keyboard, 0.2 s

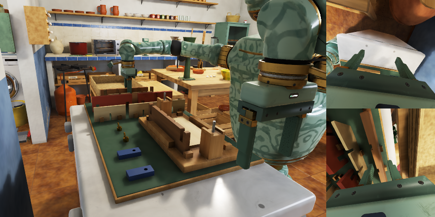R -173 276 1090, 0 100 0, -41 0 91, 40. L 178 180 316, 1 100 0, -91 1 -42, 88. Base. Camera 347, 1 32 95, 100 -4 0

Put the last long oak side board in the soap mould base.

-
